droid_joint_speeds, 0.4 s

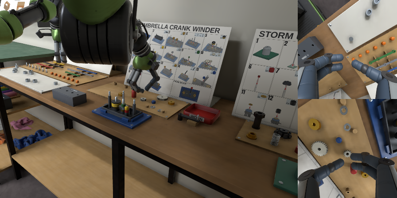R joints -33 14 81 -33 -71 -122, 545 10 43, 0 0 -100, -94 35 0, 14, tips 0 -16 130, 12 15 131, -12 15 130. L joints 17 -4 113 -22 -76 -146, 460 377 109, 0 0 -100, 62 79 0, 17, tips 0 18 129, 12 -17 131, -12 -17 131. Torso joints 640. Base. Camera -50 -405 302, 78 51 -37, 56 -83 5

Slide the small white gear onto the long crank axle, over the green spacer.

[0.00, 0.00, -0.04, -0.01, 0.03, 0.02, 0.82, 0.000, -0.013, 0.000, 0.000, 0.013, 0.000, 0.000, 0.010, 0.000, 0.00, 0.00, 0.00, 0.00, 0.00, 0.00, 0.87, 0.000, 0.000, 0.000, 0.000, 0.000, 0.000, 0.000, 0.000, 0.000, 0.000, 0.000, 0.000, 0.000]
